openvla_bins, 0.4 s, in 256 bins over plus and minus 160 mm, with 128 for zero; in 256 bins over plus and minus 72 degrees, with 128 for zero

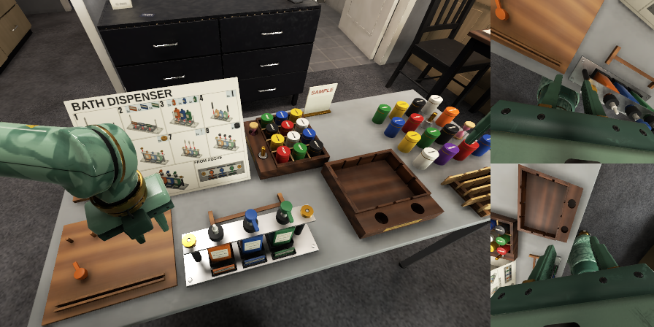R 423 -28 385, -1 62 78, 71 56 -44, 59. L -175 125 430, 0 63 78, 86 -40 32, 34. Base. Head 0 51. Camera 592, 0 -63 -78

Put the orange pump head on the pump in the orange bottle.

128 128 128 128 128 128 137 49 159 142 128 120 119 79 128 128 128 128 128
